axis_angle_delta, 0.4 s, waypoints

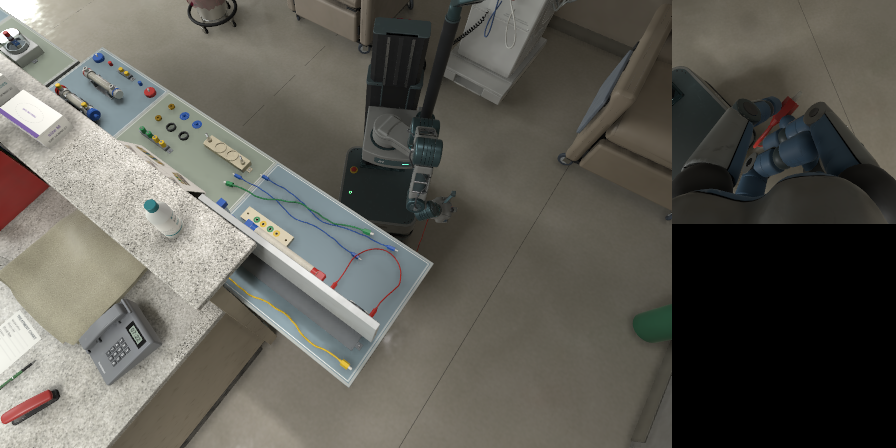R 333 310 665, -46 50 -73, 88 12 -47, 4, tips 0 -18 163, -17 0 125, 0 6 152, 23 0 95. Base. Camera 1176 -28 2247, -40 -9 -91, -15 99 -3

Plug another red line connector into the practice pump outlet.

position: 0.0 0.0 7.0; gripper: 0.0; thumb: 0.0 2.7 -1.4; index: -0.4 0.0 -0.4; middle: 0.0 -2.1 -1.5; ring: 0.1 0.0 0.3
base: 0.0 0.0 0.0
